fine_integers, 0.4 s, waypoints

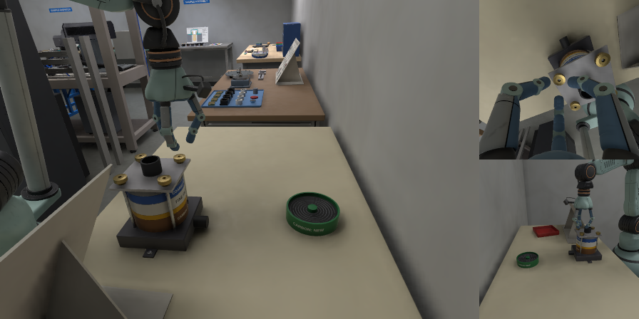R 346 93 206, -1 0 -100, -89 -45 1, 33, tips 0 -25 147, 21 12 146, -21 12 147. Base. Camera 500 -430 431, -4 88 -47, 100 2 -5
34638,9316,20554,26666,-16460,-122,3260,0,-2454,14654,2114,1178,14629,-2112,1176,14687,0,0,0

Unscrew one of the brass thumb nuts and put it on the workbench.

34244,9472,16651,26669,-16470,-115,2611,0,-1954,14654,1714,978,14629,-1612,877,14687,2,9,0
